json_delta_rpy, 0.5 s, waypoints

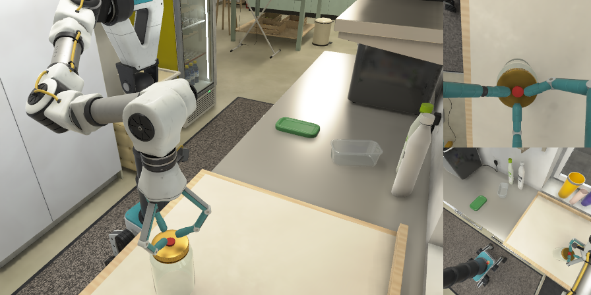R 617 -502 150, 0 0 -100, 96 -28 0, 24, tips 0 -19 167, 16 9 167, -16 9 168. Base. Camera 992 -834 698, -50 68 -54, 81 59 -1

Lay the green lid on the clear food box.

{"arm": {"position": {"x": -0.2, "y": 0.0, "z": 35.0}, "rotation": {"roll": 0.0, "pitch": 0.1, "yaw": 0.0}, "grip": 0.24, "thumb": {"thumb_x": 0.0, "thumb_y": -8.3, "thumb_z": 1.0}, "index": {"index_x": 7.5, "index_y": 3.8, "index_z": 0.0}, "middle": {"middle_x": -7.8, "middle_y": 4.7, "middle_z": 0.0}}, "base": {"forward": 0.1, "left": 0.0, "turn_left": 0.0}}
